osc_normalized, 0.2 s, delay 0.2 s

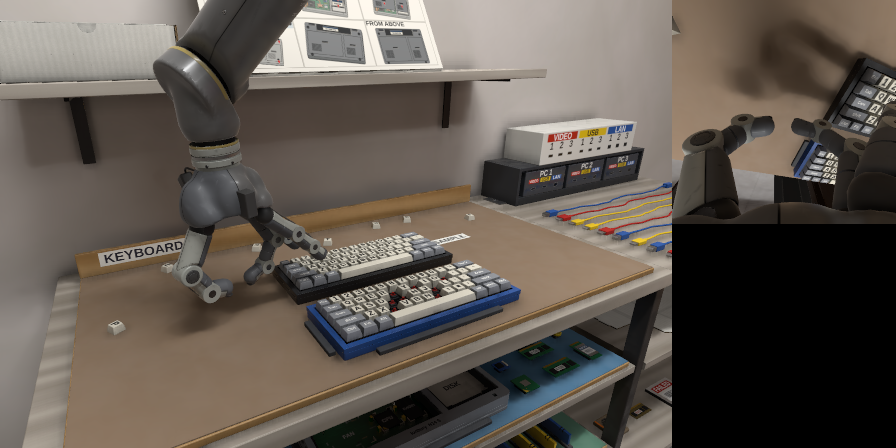R 654 33 66, 0 -7 -100, -10 -99 7, 20, tips 0 -24 158, 30 125 157, 0 19 160, -30 125 157. Base. Camera 203 349 352, 61 -71 -35, -76 -65 -2

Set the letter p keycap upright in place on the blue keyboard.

[0.229, 0.254, -0.044, 0.031, -0.024, 0.123, 0.79, 0.000, 0.009, 0.005, 0.000, 0.004, -0.011, 0.000, 0.003, -0.001, 0.000, 0.010, -0.010, 0.000, 0.000, 0.000]
